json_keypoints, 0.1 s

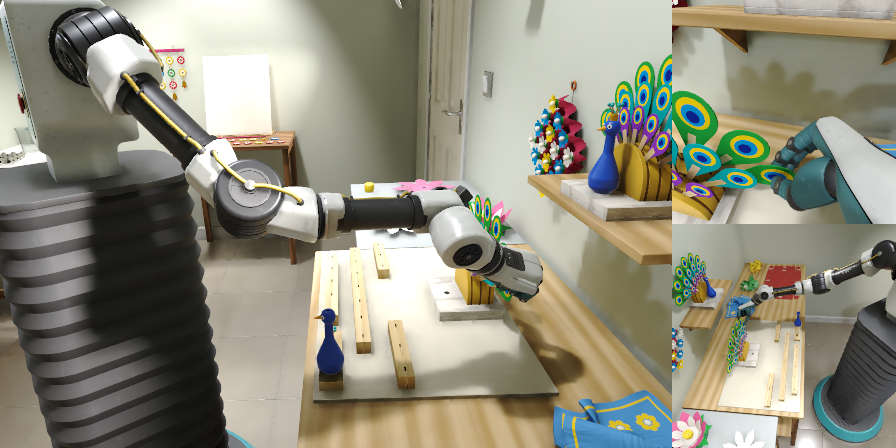R 544 -572 908, 41 41 -81, 76 -64 6, 1, tips 14 37 124, 23 53 125, 7 54 125, -10 43 56, -22 42 51. Base. Camera -149 -1041 1332, 53 77 -35, 82 -57 -4
{"arm": {"points": [493.8, -620.9, 1005.4, 535.5, -564.8, 907.3, 551.6, -578.4, 908.7], "thumb": [14.4, 37.3, 124.0], "index": [23.3, 52.6, 125.3], "middle": [6.7, 54.1, 124.9], "ring": [-10.2, 42.9, 55.8], "little": [-21.9, 42.0, 50.9]}, "base": [0.0, 0.0, 0.000]}

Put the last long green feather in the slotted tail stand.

{"arm": {"points": [490.1, -627.4, 1009.2, 518.5, -560.1, 909.9, 561.3, -596.3, 913.5], "thumb": [15.4, 15.2, 124.0], "index": [23.9, 74.3, 125.5], "middle": [6.8, 74.7, 125.0], "ring": [-10.2, 41.4, 59.8], "little": [-21.9, 40.5, 54.3]}, "base": [0.0, -0.1, 0.000]}
